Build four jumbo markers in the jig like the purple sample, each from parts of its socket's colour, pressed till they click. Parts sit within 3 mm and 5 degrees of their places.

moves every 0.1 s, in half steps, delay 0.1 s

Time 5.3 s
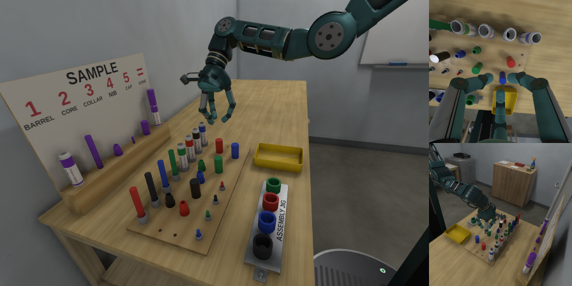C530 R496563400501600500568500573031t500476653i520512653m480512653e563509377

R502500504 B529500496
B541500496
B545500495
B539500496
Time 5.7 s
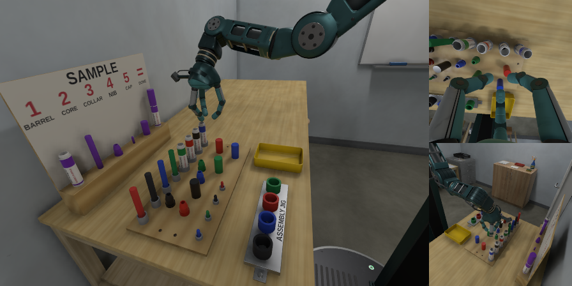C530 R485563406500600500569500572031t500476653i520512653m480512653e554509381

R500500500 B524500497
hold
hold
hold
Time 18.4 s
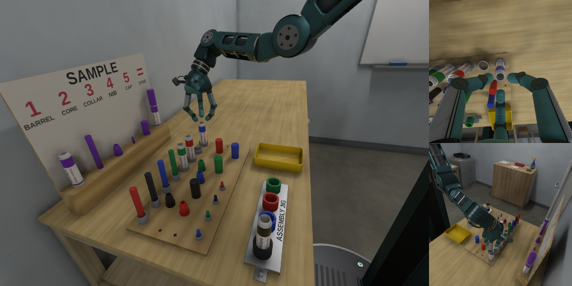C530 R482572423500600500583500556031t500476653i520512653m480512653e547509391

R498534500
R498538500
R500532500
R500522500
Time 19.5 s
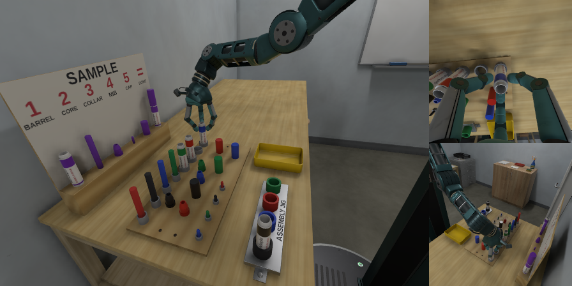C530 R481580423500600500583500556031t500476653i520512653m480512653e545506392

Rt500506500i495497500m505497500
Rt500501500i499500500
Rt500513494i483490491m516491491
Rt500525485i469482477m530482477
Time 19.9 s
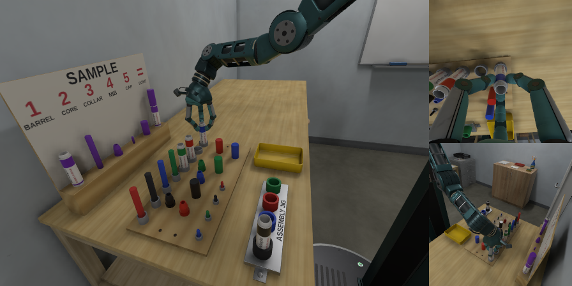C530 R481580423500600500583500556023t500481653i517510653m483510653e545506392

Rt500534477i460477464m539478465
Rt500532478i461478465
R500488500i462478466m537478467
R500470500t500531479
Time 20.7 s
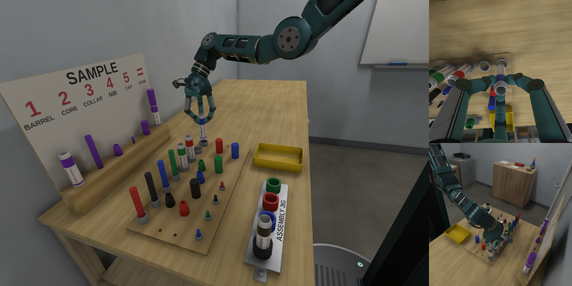C530 R482571421500600500583500556018t500483651i515509652m485509652e548511389

R536468414
R538482406
R540494406
R540502406
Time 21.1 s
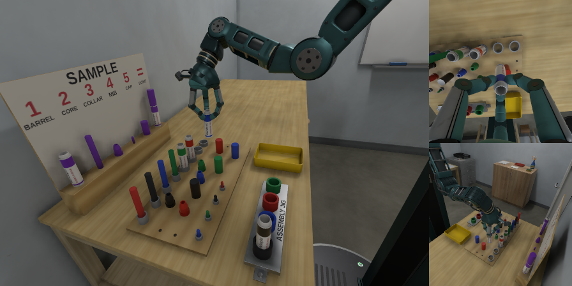C530 R489563404500600501583500556018t500483651i515509652m485509652e557521377

R540506406
R540510408
R538510408
R538510406
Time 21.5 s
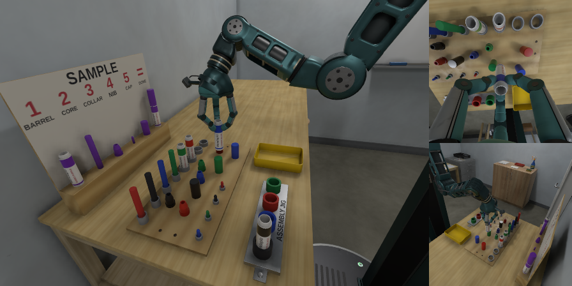C530 R499564381500600501583500556018t500483651i515509652m485509652e571530363

R540512406
R540512408
R540512408
R538512408
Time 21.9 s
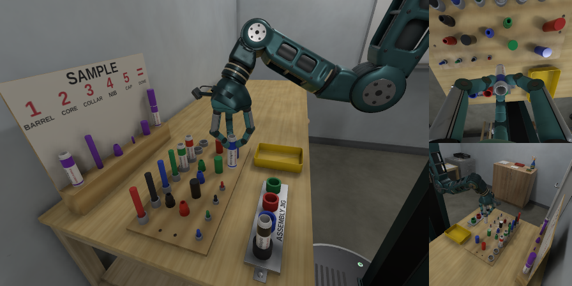C530 R506566363500600501583500556018t500483651i515509652m485509652e580533356

R538510408
R538510408
R538510410
R537510416
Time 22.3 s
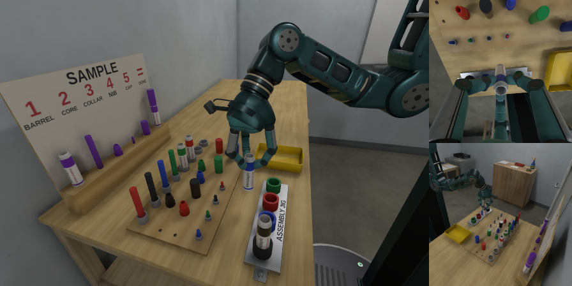C530 R515569343500600501583499556018t500483651i515509652m485509652e591534352

R530508431
R520506450
R511504471498500500500
R505502488
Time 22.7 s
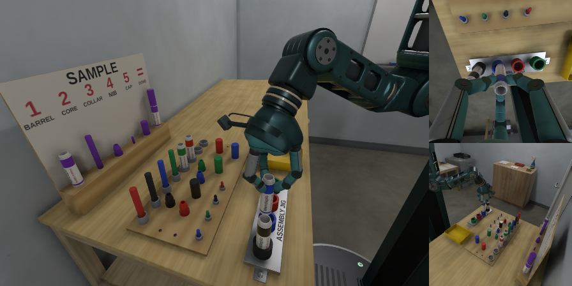C530 R521570328500600501583499556018t500483651i515509652m485509652e596535352

hold
hold
hold
hold
R498504502
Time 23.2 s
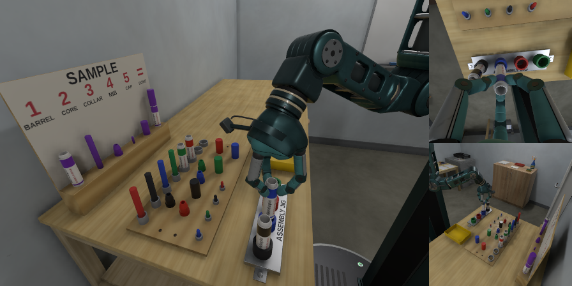C530 R522571326500600500583500556018t500483651i515509652m485509652e597535352

R498508502502500498500
R498512502
R500518500
R500528500
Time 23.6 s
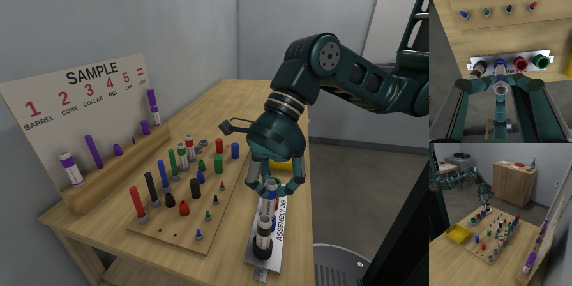C530 R522572326501600501583499556018t500483651i515509652m485509652e596535352

R500532500
R500528500
R500522500
R500520500
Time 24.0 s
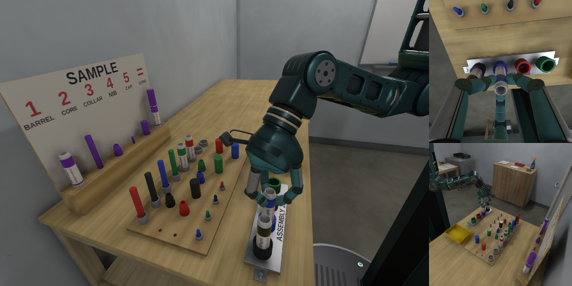C530 R522578326501600501583499556018t500483651i515509652m485509652e598534353

R502520500
R504522502
R504528502
R504530502
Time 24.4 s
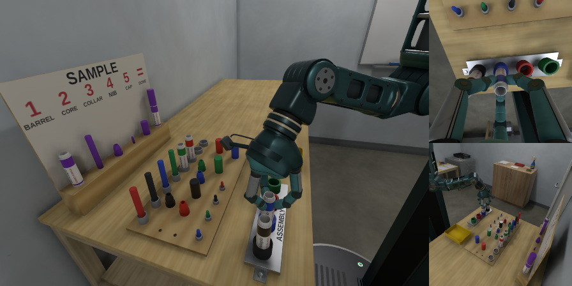C530 R522580326500600500583500556018t500483651i515509651m485509651e599534353

hold
hold
R502514502t500524486i470482478m530483478
R502504500t500509496i488493494m511493494
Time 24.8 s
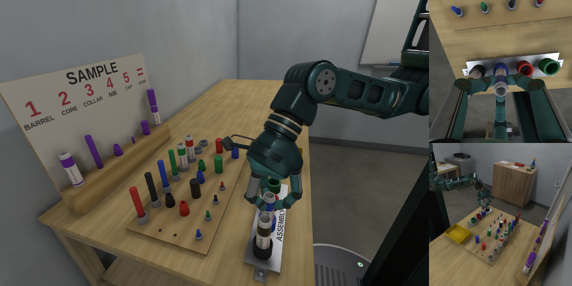C530 R522581326499600500583500556018t500483651i515509651m485509651e599534353

R500504500t500499500i500500501m500500501
Ri501500500m499500500
Rt500498500i501500500m499500500
Ri501501499m499500499
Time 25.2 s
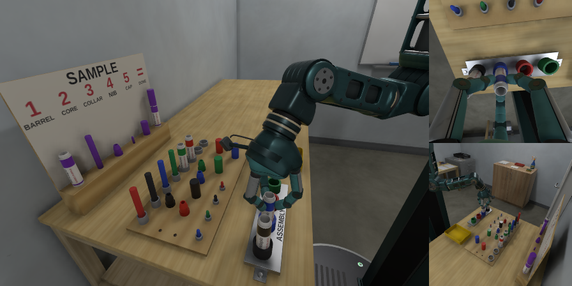C530 R522581326501600501583499556023t500481651i517510652m483510652e599535353

Rt500495500i505503500m496503500
Rt500492500i507504500m493504500
Rt500493501m494503501
Ri503502501
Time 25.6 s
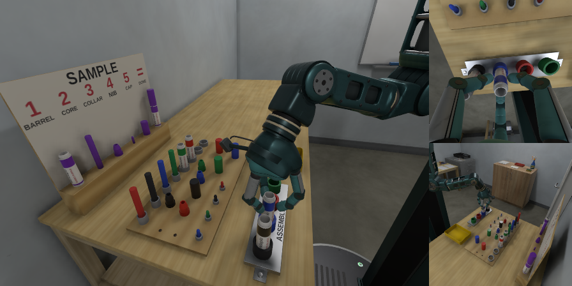C530 R522581326501600501583499556037t500473652i523513652m477513652e599534353

R502496500t500501501i498499501m501499501
R500478500t500503499i496498499m504498499
R500458500t500515494i482490491m518490491
R498440500t500502499i497498499m503498499
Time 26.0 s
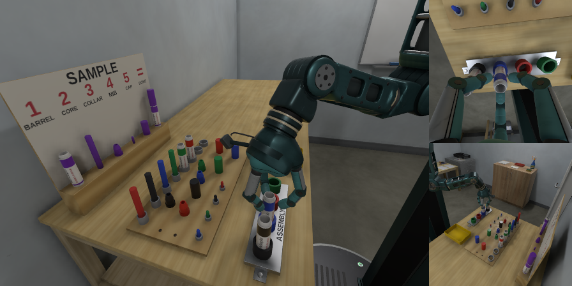C530 R522578326501600501583499556032t500475652i521512652m479512652e598534353

R496432504t500510496i487493494m512493494
R486440521t500494504i507504505m492505505
R471458539t500501500i498499500m502499500
R457476560t500494503i509505504m491505504
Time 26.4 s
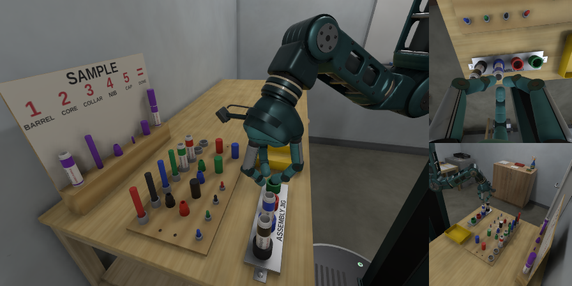C530 R520565329501600501583499556018t500481651i514508650m486508650e594535352

R447492575
R441502584
R442508586
R441510584
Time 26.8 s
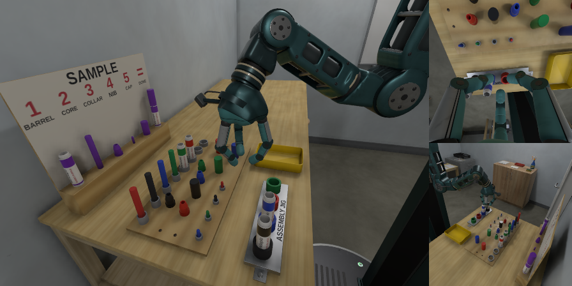C530 R508563346501600500583499556029t500477652i520511652m480511652e583534352

R441512584500500502500
R441512584
R441512584
R441512584
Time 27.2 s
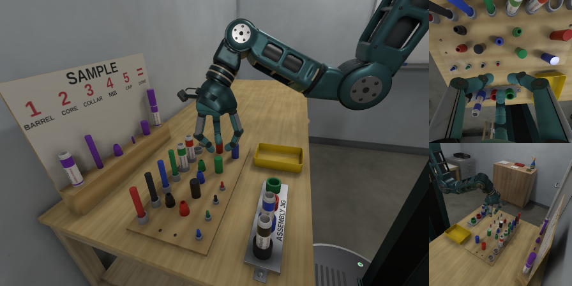C530 R495566364501600500583499556030t500477652i520512652m480512652e571531357

R441512584
R441512584
R443512581500500502500
R447510577
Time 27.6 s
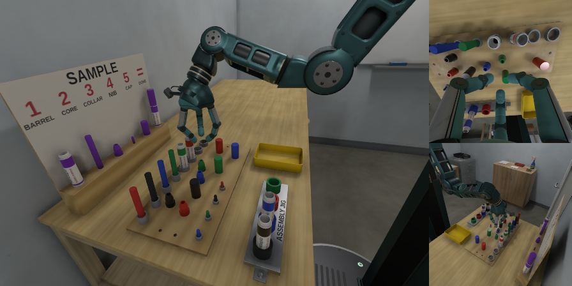C530 R483569382501600500583499556030t500477652i520512652m480512652e558525366

R452510569
R463508554
R475504536
R490502517
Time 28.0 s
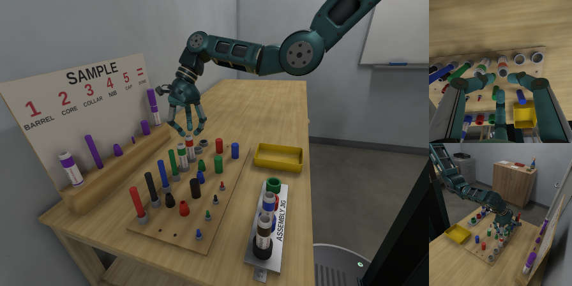C530 R473571396500600500583500556030t500477652i520512652m480512652e547516375

R498500504
hold
hold
R498512498
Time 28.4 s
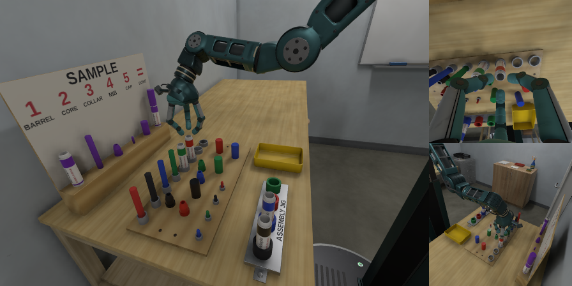C530 R472571397500600500583500556030t500477652i520512652m480512652e546515377

R498524498
R498534500
R500538500
R500532500
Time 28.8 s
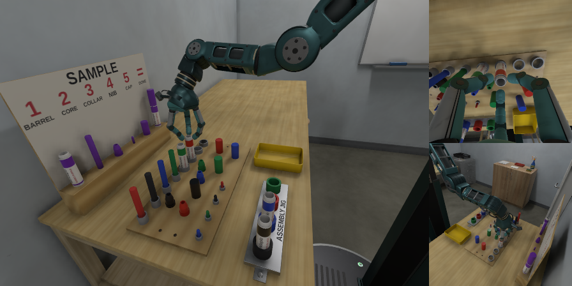C530 R472576397500600500583500556030t500477652i520512652m480512652e545514377

R500522500
R500510500
hold
hold
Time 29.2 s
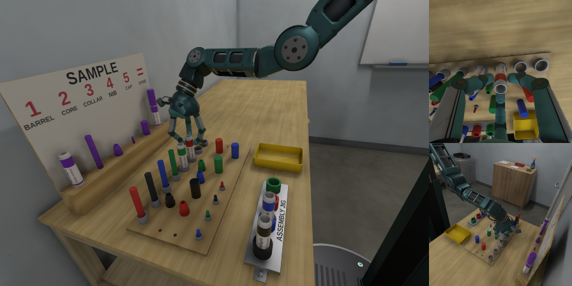C530 R472580397500600500583500556030t500477652i520512652m480512652e545514377

Rt500504500i497498500m503498500
hold
Rt500504500i496498500
Rt500504500i496498500m503498500
Rt500499500i501500500m503498500
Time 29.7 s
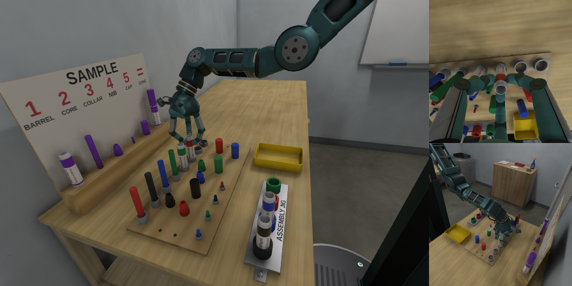C530 R472580397500600500583500556024t500481653i518510653m482510652e545514377

Rt500499500m501500501
Rt500513494i484491491m514492492
Rt500524488i471483482m526485482
R500490500t500521489i474485483m524486483
R500472500t500523487i471484481m527484481
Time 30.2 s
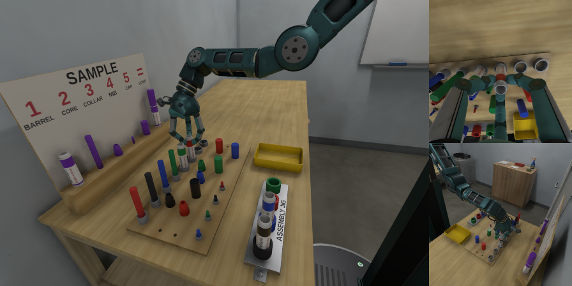C530 R472580397500600500583500556020t500482652i516509651m485509651e545514377

R506452495
R515438485
R529438469t500524486i470483479m528484479
R546452452t500527483i467481474m532482475
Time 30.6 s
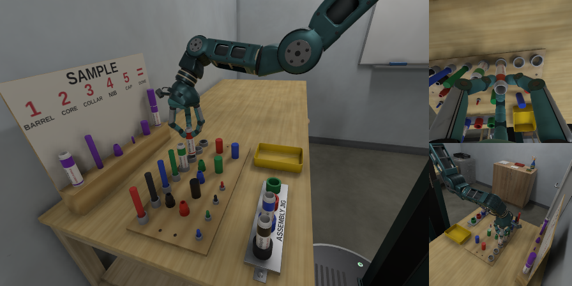C530 R473571396500600500583500556019t500483652i516509651m485509651e547516376

R561470438t500530481i464479470m535480471
R568484432t500531479i462479468m536479469
R570496427
R570504429
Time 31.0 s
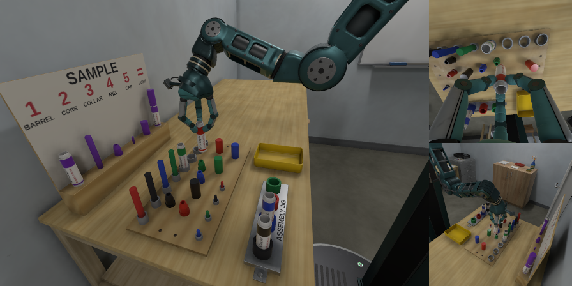C530 R485563384499600500583500556018t500483651i516509651m485508651e558525368

R570510429
R568512430
R568514430t500529482i464480471m534481472
R568514430t500523487i470483479m528484480
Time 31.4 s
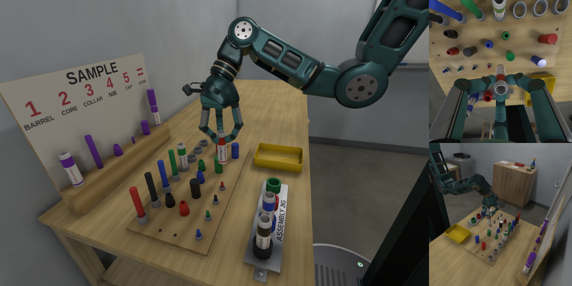C530 R501565368500600500583500556018t500483651i516509651m485509651e574532359

R568514432t500522488i471484480m526485482
R568514432i471484480
R566514434i471484480
R561512438
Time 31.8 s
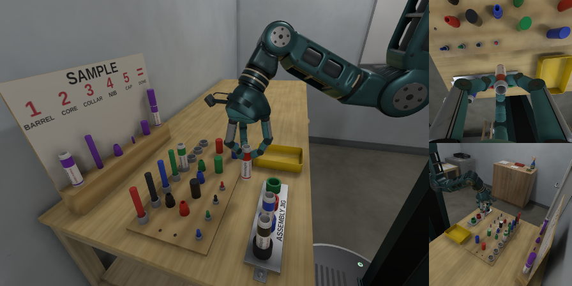C530 R516568353500600500583500556019t500483651i516509651m485509651e591534352

R550510449
R535508463
R520506478
R507502491
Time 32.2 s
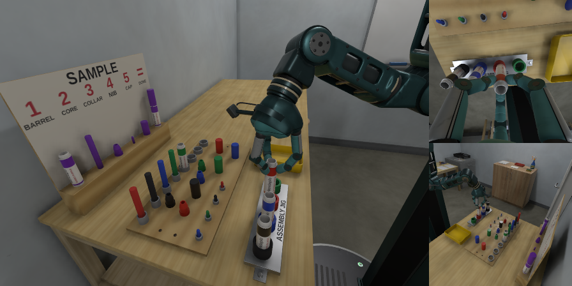C530 R527570342500600500583500556019t500483652i516509651m485509651e604534352

hold
R500500500
Ri471485480
Rt500523487i471485480
Ri471485480
Ri471485480
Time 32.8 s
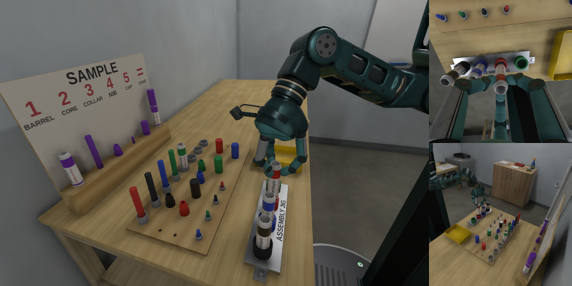C530 R528571340500600500583500556019t500483651i516509651m485509651e605534352

Ri471485480
Ri471485480
R498498502500500502500i471485480
R496500502i471485480
R498504500i470485480
R500510500i470485480
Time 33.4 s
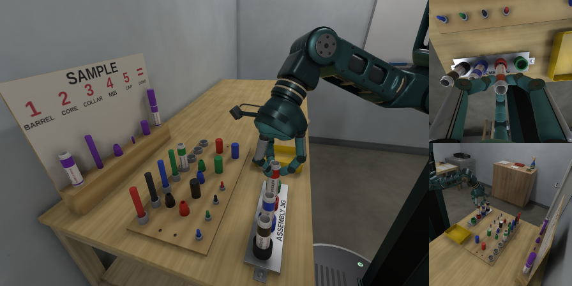C530 R527571341499600500583501556019t500483651i516509651m485509651e605534352

R500518500i470485480
R500524500i470485480
R500530500i470485480
R500530500i470485480
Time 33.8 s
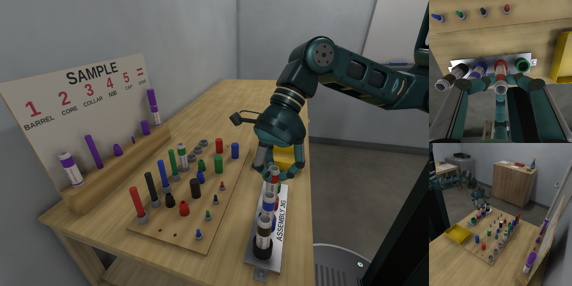C530 R527575341499600500583500556019t500483651i516509651m485509651e606534352

R500526500i470485479
R502522500i470485479
R502520500500500502500i470485479
R504520502t500524486i469484478m528484481
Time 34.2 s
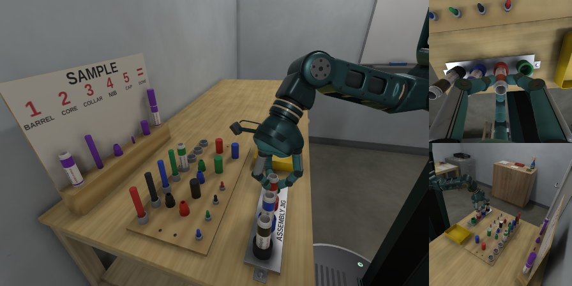C530 R527580341499600500583501556019t500483651i516509651m485509651e607534352

R504528502t500527483i466483474m531482477
R504530502t500530480i464479470m534480471
Rt500531479i463478468m536479469
R504526500t500531480
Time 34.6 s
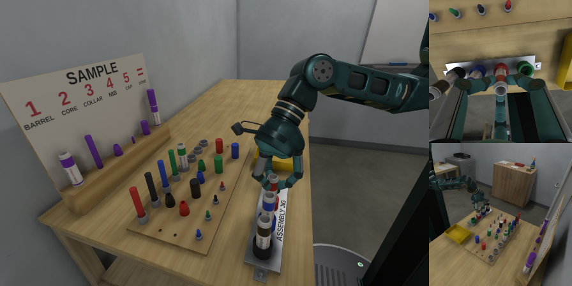C530 R527581341497600500583503556018t500483651i516509651m485508650e608533352

Ri463479469m535480470
hold
R504520500t500517492i479488488m520488488
R502508500t500500499i499500500m501500500
R502504500t500499500i500500501m500500501
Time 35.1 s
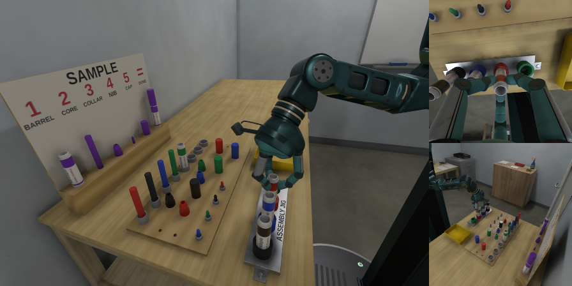C530 R527580341497600500583502556019t500483651i516509651m485509650e608533352

R502504500t500499500i501500500m499500500
Rt500499500i501500500m499500500
R502502500t500498499i501501499m499501499
Rt500494500i505503500m494503500
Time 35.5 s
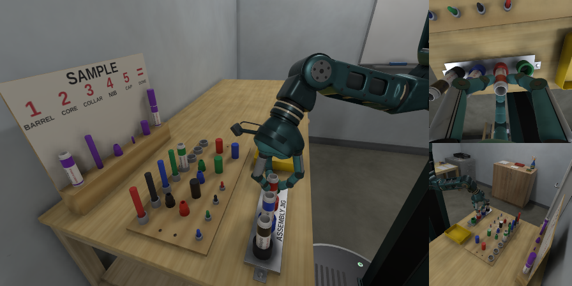C530 R527581341498600500583501556024t500480651i518511652m483510651e608534352

Rt500492501i506504500m494504501
Ri505503501
Rt500497501i502501501m497502501
Rm498501501
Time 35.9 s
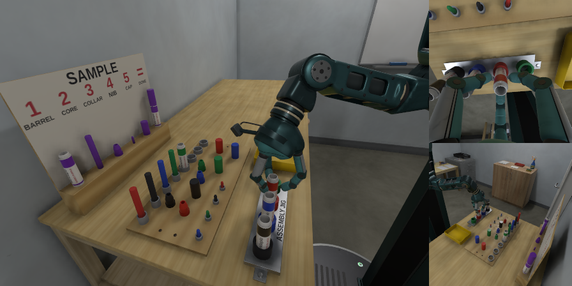C530 R527581341499600500583501556037t500472652i524514652m478513652e608533352

R500488500t500504501i497498501m502499501
R500468500t500508497i490494496m510494496
R498448500t500501500i498499500m501499500
R498434500t500505498i493496497m506496497
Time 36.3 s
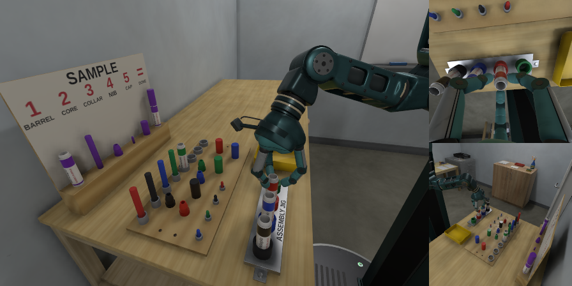C530 R528576341498600500583501556027t500477651i518511651m482510651e608534352

R489436509t500514495i484491492m515491492
R472450521t500501500i499499500m501500500
R451470535t500495503i507504504m493504504
R432486548500500498500
